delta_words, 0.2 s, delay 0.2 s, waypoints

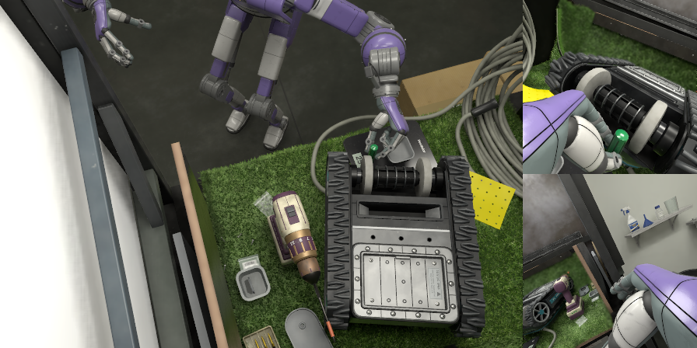R -361 996 807, 83 46 -31, -28 -13 -95, 96, tips 15 -12 123, 21 106 124, 4 106 125, -13 107 122. L 225 1114 541, -51 57 -64, -76 5 65, 6, tips 14 -31 125, 16 -59 125, 7 -45 65, -10 -42 58. Camera 1242, -5 92 40, 100 5 0

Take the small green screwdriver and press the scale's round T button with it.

R right 0 tipaway 0 L down 1 near 4 tipaway 1 ccw 2 tipleft 2 close 6t500493498i501506498m500500499r500500500
